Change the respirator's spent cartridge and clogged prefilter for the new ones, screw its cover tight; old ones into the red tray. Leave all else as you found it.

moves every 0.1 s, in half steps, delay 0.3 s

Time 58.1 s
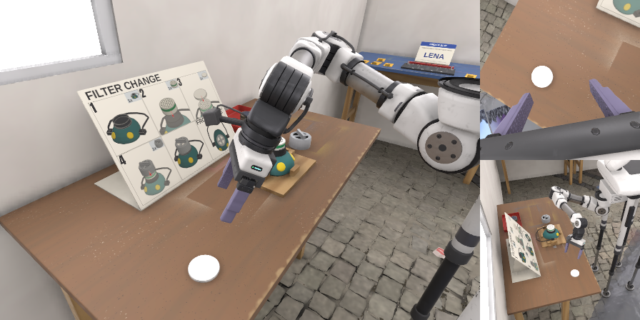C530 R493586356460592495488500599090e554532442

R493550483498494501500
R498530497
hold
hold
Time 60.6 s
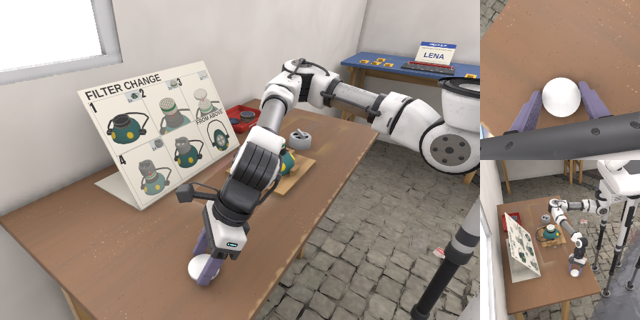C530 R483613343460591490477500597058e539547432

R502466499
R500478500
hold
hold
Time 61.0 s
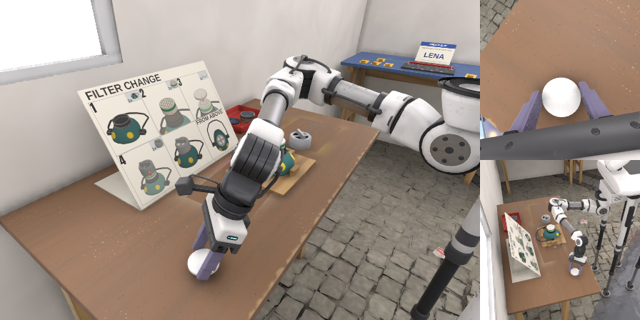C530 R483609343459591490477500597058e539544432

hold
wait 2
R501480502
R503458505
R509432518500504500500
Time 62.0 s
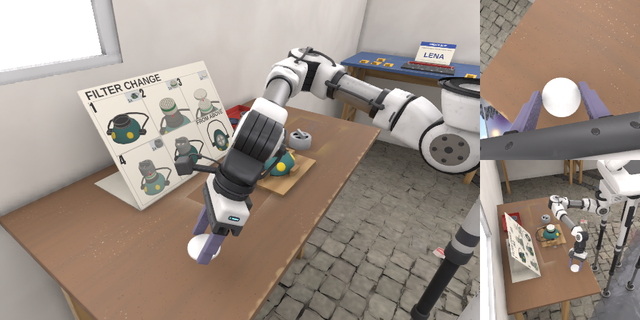C530 R484598345459591491478500597058e542539434

R548470598499528496500
R550484601502528496500
R551494603502530496500
R552500605501530497500
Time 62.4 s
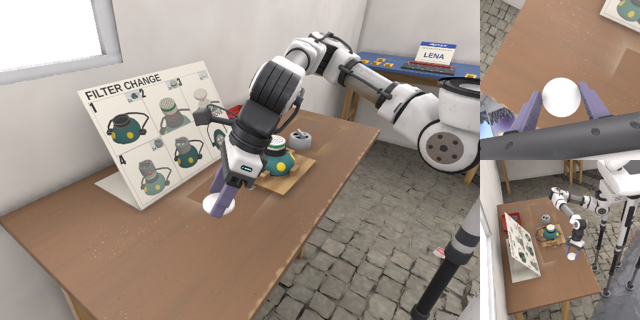C530 R491584359460591496492501600058e554532442

R550502606501530497500
R549502604502530499500
R551500603502530499500
R551500603501530502500
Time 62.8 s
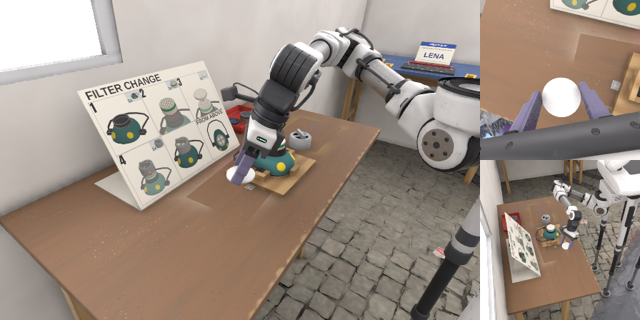C530 R502582380462592505513500599058e573531452

R551500603501530502500e608520518
R551502603501530502500e605522510
R551502603503530501500e603520504
R550500601504530502500
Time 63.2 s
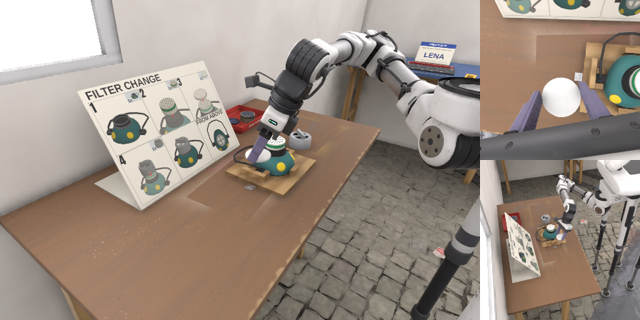C530 R512582401463592513533500594058e596533459

R547498596502528503500
R537498578502522503500
R526500555501516502500
R514502529
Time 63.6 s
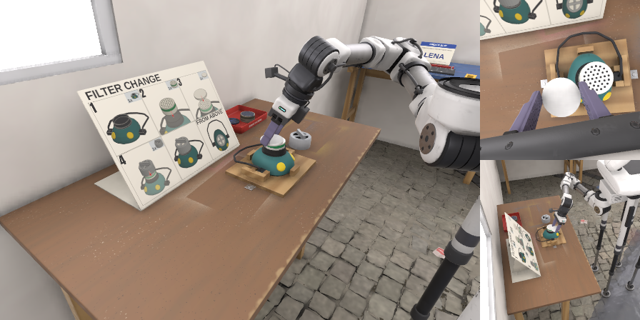C530 R523582422466591521552500585058e617537460

hold
hold
hold
R495508503
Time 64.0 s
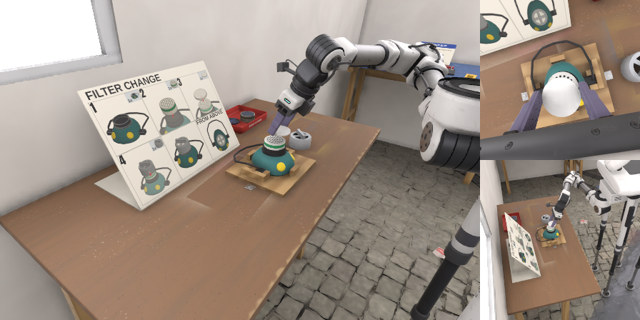C530 R529582434467591526562500578058e629540458

R490520507
R487528509
R487528509
R493522507
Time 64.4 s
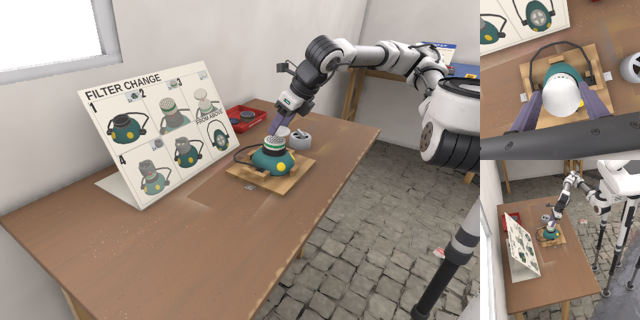C530 R529583434467591526562500578058e629540458

R498514504500500500516
R500508500
hold
hold
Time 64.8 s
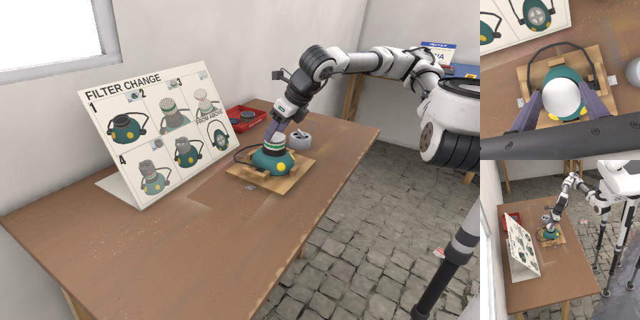C530 R527588436467591526562500579058e627542459

hold
hold
hold
hold
hold
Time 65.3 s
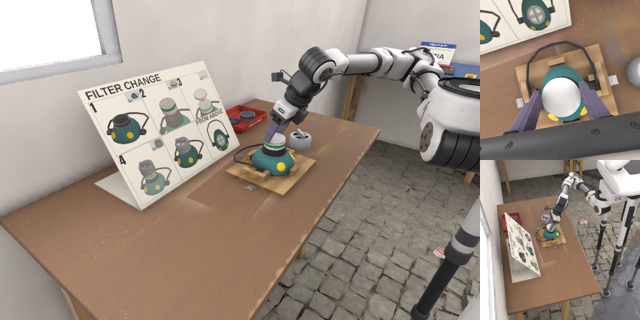C530 R526589436467591526562500579058e627543459

hold
R501484502500500500536
R507468507501494497500
R525464531503474486500
R545472557505452475500
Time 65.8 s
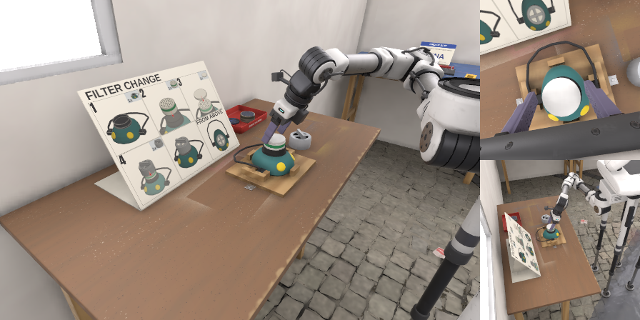C530 R526589436467591526562500579074e627543459

R557484572505438468500
R559494576504432466500
R561500577501430468500
R562504576497428471500
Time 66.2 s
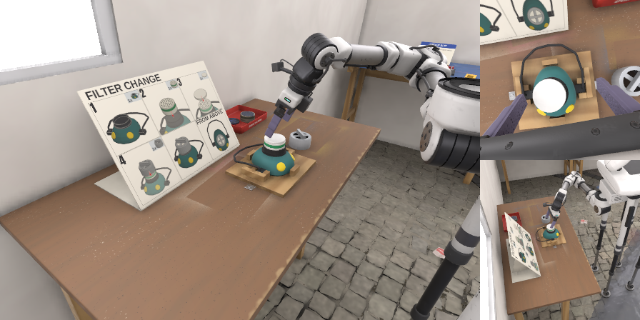C530 R531582442471593522547494588110e633541457

R562512576496428472500
R558520574494430473500e516504495
R552532569493436478500e514494493
R546542559493444483500e511500495
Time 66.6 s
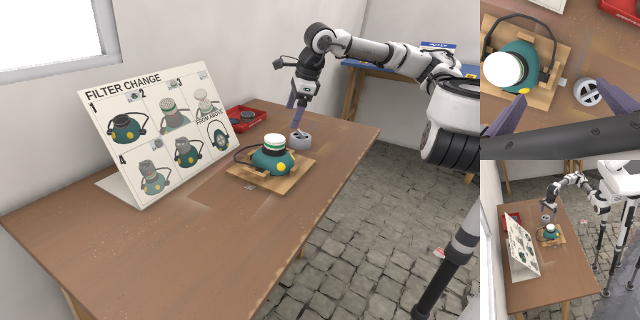C530 R544582457484598511498488599110e641544455

R531546540495462489500e509516499
R515542519498480494500
R504526507
hold
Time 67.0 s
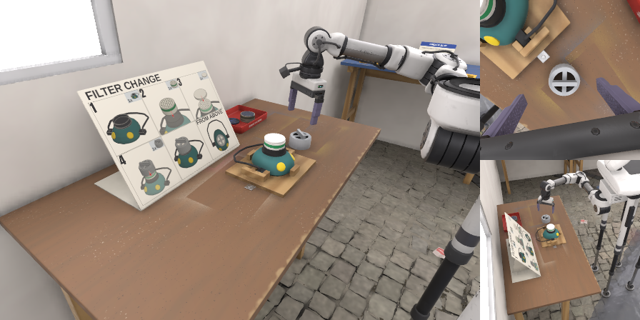C530 R555588471497600501453497588110e644545454

hold
hold
R499514498500500500490
R499530498
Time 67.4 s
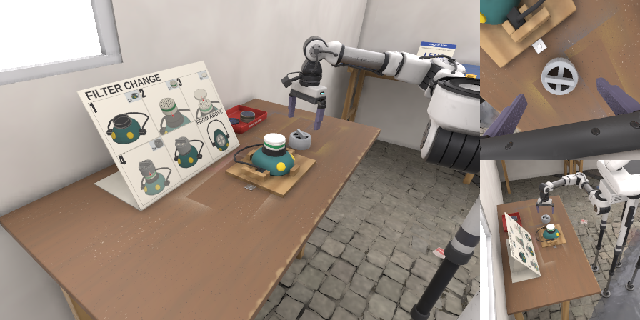C530 R557594474500600500445500584110e644548454

R500550500
R498562501
R497564499
R497556499
R500540500
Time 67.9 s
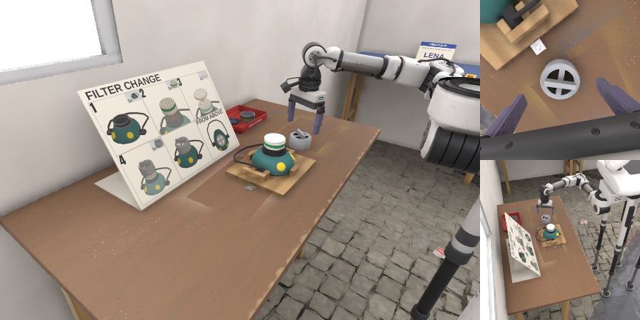C530 R557599474500600500445500584106e644551454

R500526500
R500512500
R500506500
hold
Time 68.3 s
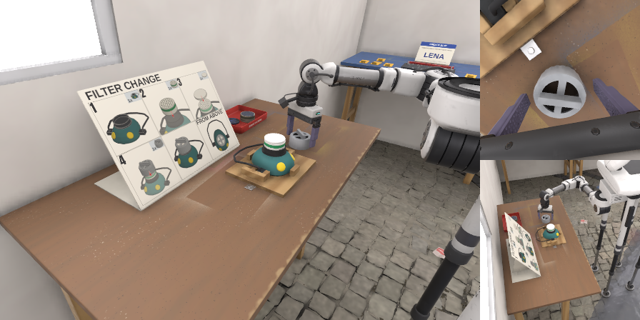C530 R557611474500600500445500584100e645556454

R500500500500500500460
R500498500500500500460
R500498500500500500460
R500500500500500500460
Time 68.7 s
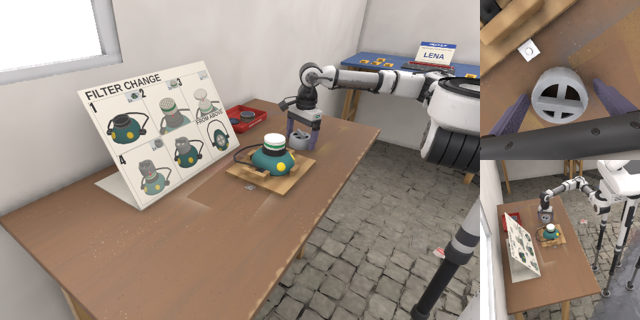C530 R557613474500600500445500584100e645557454

R500500500500500500460
R500500500500500500490
R500498500500500500490
R500486500500500500490
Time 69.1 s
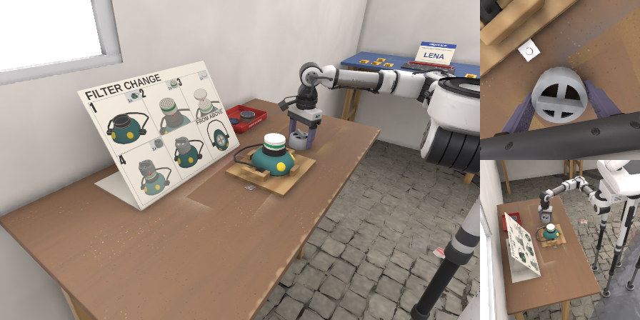C530 R557612474500600500445500584073e645557454

R500472500
R500464500
R500466500
R500478500
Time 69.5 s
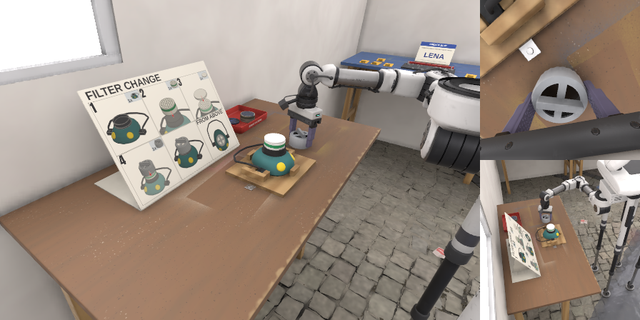C530 R557611474500600500445500584073e645556454

hold
hold
hold
hold
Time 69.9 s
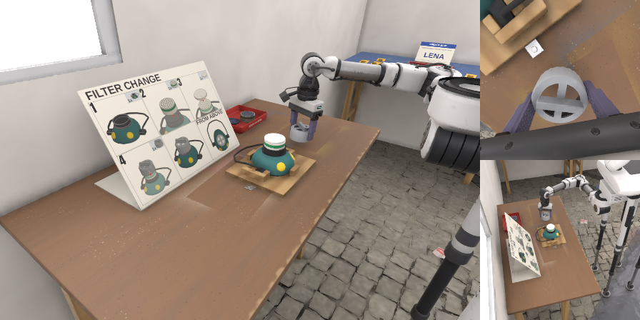C530 R557605474500600500445500584073e645553454

hold
R500480500
R499458498500498500500
R495430492500488500500
R489416483500472500500
R477422469500446500500e479448502
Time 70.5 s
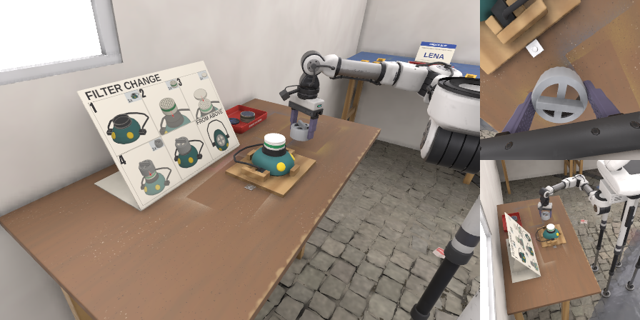C530 R557602474500600500445499584073e645552454

R470442458499424498500e473452503
R465464451501412497500
R464476449500412500500e468476506
R464484449500412500500e472472504
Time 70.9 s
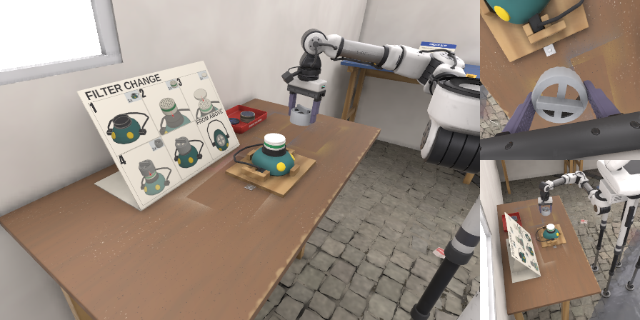C530 R554587469500600500425499566073e642544454

R465486451500412500500e467484508
R463492450500412500500e464506514
R464496452500412500500
R465498451500412500500e462490508
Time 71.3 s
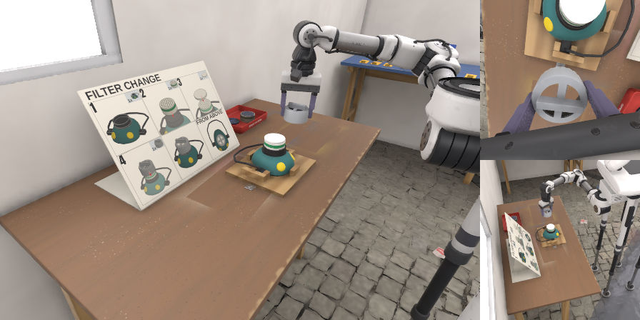C530 R546582459500600500400500509073e636538455

R464498449500412500500e463482505
R464498449500412500500e458494509
R464500452500412500500e451514513
R466500453500414500500e451520513
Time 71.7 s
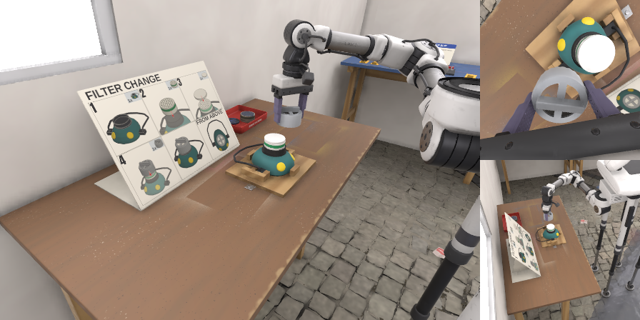C530 R539581449500600500414500448073e628538458

R466500453500418500500e453520512
R473500463500434500500e459512508
R481500474500452500500
R491500487500474500500
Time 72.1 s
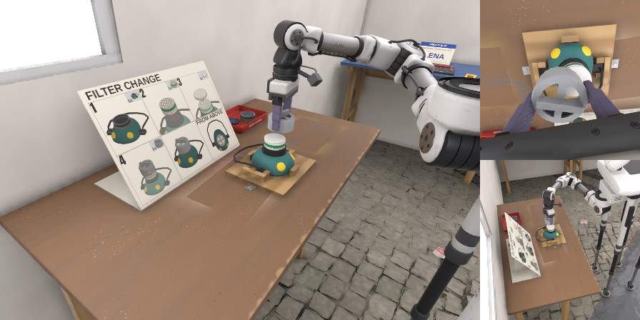C530 R531581439500600500461500408073e618539460

hold
hold
hold
R500508500
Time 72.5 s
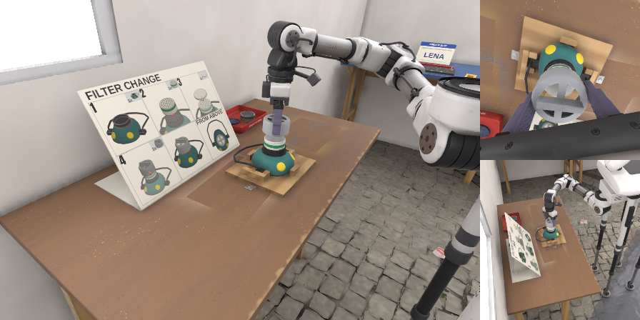C530 R528581434500600500489500401073e612540461

R500520500
R501532502
R501540502
R500542500
R500538500
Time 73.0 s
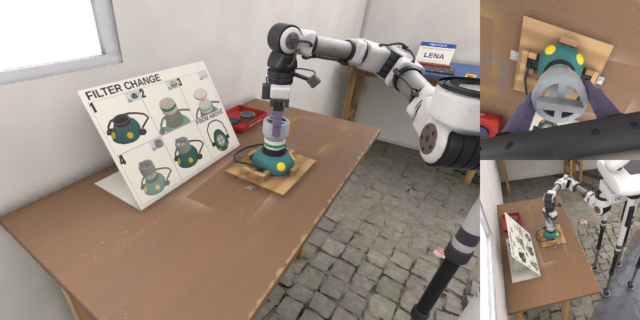C530 R528583434501600500489500401073e612541461

R500528500
R500520500500506500500
R500510500500530500500
R500510500501560502500
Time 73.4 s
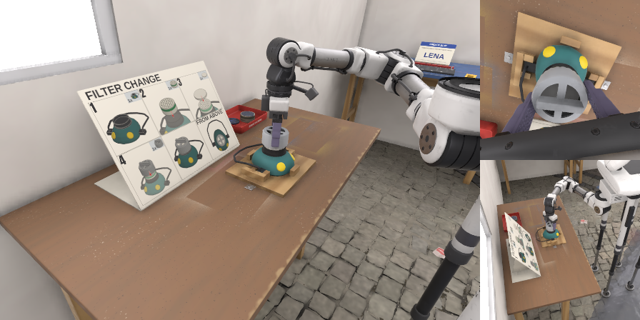C530 R528591434501600500489500401073e613546462

R500508500501588502500
R500502500500602500500
R500502500500610500500
R500502500500612500500
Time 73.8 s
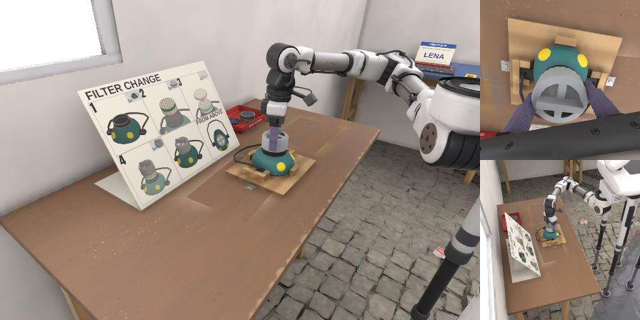C530 R528593434500600500469500405073e613545462

R500502500498612501500
R500502500498610501500
R499502498500610500500
R499502498498610501500
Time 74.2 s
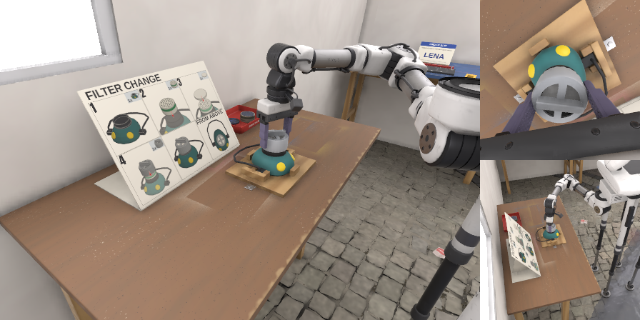C530 R528593434500600500413500451073e614540461

R499502498498610501500
R499502498498610501500
R497502499498612501500e501484494
R497502499498612501500e500500500
